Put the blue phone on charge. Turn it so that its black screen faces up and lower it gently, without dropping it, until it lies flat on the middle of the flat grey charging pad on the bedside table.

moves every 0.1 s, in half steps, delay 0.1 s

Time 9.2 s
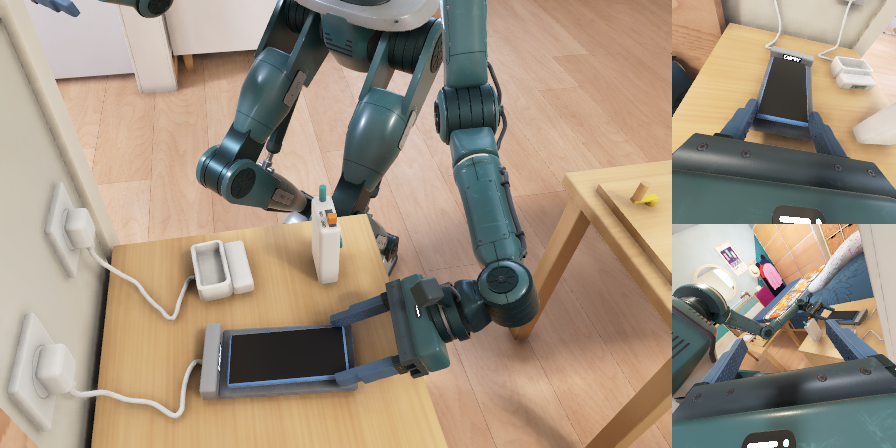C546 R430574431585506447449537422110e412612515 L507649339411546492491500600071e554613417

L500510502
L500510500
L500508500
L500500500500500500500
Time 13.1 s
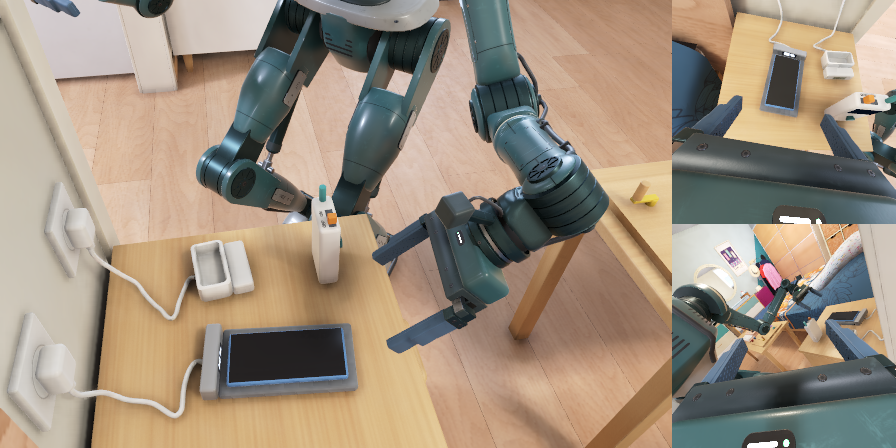C546 R430574431585506447449537422110e412612515 L520625341429570494492500600110e566609415

done
